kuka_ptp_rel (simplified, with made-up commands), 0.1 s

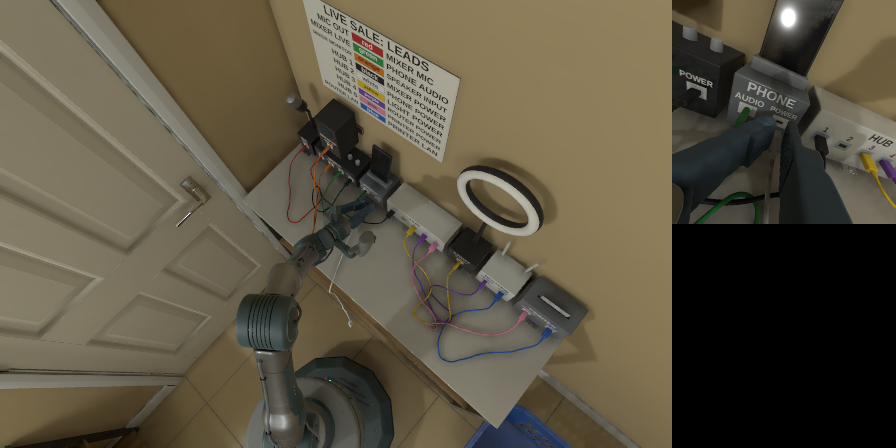R joints -22 31 115 57 -49 143, 706 102 906, 89 -32 -32, -29 -95 13, 11. Torso joints 20. Base. Camera 273 -177 2046, 27 28 -92, 45 -88 -14

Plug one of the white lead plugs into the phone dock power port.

PTP_REL {A1 0.07, A2 0.01, A3 0.04, A4 -0.11, A5 0.01, A6 0.08}
GRIP(0.0)
